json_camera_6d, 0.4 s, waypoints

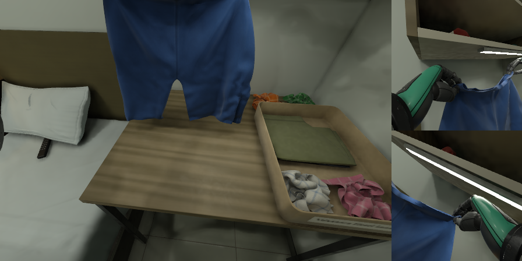R 121 -376 374, -34 5 94, -20 -98 -2, 0, tips 13 49 122, 22 55 126, 3 59 127, -12 48 121, -28 50 109. L -230 -386 389, 83 15 54, -16 99 -3, 0, tips 13 -51 120, 26 -55 125, 3 -58 126, -13 -51 122, -27 -53 110. Base. Head 0 35. Camera 1276, 0 -72 -70
{"right": {"position": [0.121, -0.376, 0.374], "rotation": [-0.918, 0.196, -0.345, -0.201, -0.979, -0.021], "gripper": 0.000, "thumb": [0.013, 0.049, 0.122], "index": [0.022, 0.055, 0.126], "middle": [0.003, 0.059, 0.127], "ring": [-0.012, 0.048, 0.121], "little": [-0.028, 0.050, 0.109]}, "left": {"position": [-0.230, -0.386, 0.389], "rotation": [0.539, 0.060, -0.840, -0.161, 0.986, -0.032], "gripper": 0.000, "thumb": [0.013, -0.051, 0.120], "index": [0.026, -0.055, 0.125], "middle": [0.003, -0.058, 0.126], "ring": [-0.013, -0.051, 0.122], "little": [-0.027, -0.053, 0.110]}, "base": [0.000, 0.000, 0.000], "head": [0.001, 0.618]}

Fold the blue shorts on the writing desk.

{"right": {"position": [0.121, -0.376, 0.376], "rotation": [-0.918, 0.193, -0.345, -0.200, -0.980, -0.015], "gripper": 0.000, "thumb": [0.017, 0.060, 0.117], "index": [0.020, 0.044, 0.121], "middle": [0.004, 0.049, 0.123], "ring": [-0.012, 0.049, 0.121], "little": [-0.028, 0.051, 0.109]}, "left": {"position": [-0.230, -0.386, 0.390], "rotation": [0.545, 0.065, -0.836, -0.167, 0.986, -0.032], "gripper": 0.000, "thumb": [0.020, -0.074, 0.106], "index": [0.020, -0.038, 0.117], "middle": [0.004, -0.046, 0.121], "ring": [-0.013, -0.051, 0.122], "little": [-0.027, -0.053, 0.110]}, "base": [0.056, 0.006, 0.001], "head": [0.001, 0.618]}
